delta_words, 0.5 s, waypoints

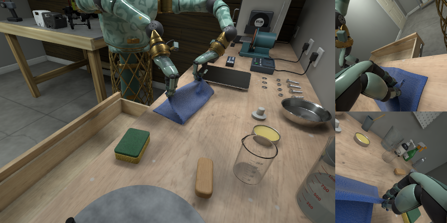R 21 274 501, 3 100 -7, 42 -7 -91, 0, tips 12 29 104, 18 41 105, 3 39 105. L 138 296 685, -7 100 -3, 89 7 45, 0, tips 14 -30 105, 18 -43 106, 4 -42 105. Camera 1245, 2 57 82, 100 -4 0

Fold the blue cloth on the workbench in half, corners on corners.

R left 10 down 29 away 4 tipaway 0t505533483i496477487m501488494 L left 7 down 24 away 3 cw 1t503466482i497524487m500510494
